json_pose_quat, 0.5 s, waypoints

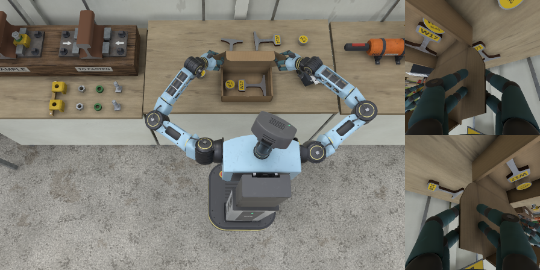R 581 -138 178, 52 53 -67, -70 71 2, 18, tips 19 -19 133, 19 15 131, -19 18 132, -19 -14 131. L 582 175 178, 53 -53 -67, 70 72 -2, 18, tips 18 19 132, 19 -15 131, -19 -17 131, -19 15 131. Base. Camera -330 225 1789, 30 1 -95, 1 -100 -1
{"right": {"position": [0.581, -0.138, 0.178], "rotation": [0.374, -0.341, 0.847, 0.162], "gripper": 0.018, "thumb": [0.019, -0.019, 0.133], "index": [0.019, 0.015, 0.131], "middle": [-0.019, 0.018, 0.132], "ring": [-0.019, -0.014, 0.131]}, "left": {"position": [0.582, 0.175, 0.178], "rotation": [0.375, 0.341, 0.847, -0.161], "gripper": 0.018, "thumb": [0.018, 0.019, 0.132], "index": [0.019, -0.015, 0.131], "middle": [-0.019, -0.017, 0.131], "ring": [-0.019, 0.015, 0.131]}, "base": [0.000, 0.000, 0.000]}

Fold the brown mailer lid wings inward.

{"right": {"position": [0.555, -0.106, 0.179], "rotation": [0.400, -0.160, 0.899, 0.077], "gripper": 0.023, "thumb": [0.018, -0.019, 0.131], "index": [0.019, 0.020, 0.131], "middle": [-0.019, 0.019, 0.131], "ring": [-0.019, -0.020, 0.131]}, "left": {"position": [0.555, 0.143, 0.179], "rotation": [0.397, 0.161, 0.900, -0.078], "gripper": 0.023, "thumb": [0.018, 0.019, 0.130], "index": [0.019, -0.020, 0.131], "middle": [-0.019, -0.021, 0.131], "ring": [-0.019, 0.019, 0.131]}}
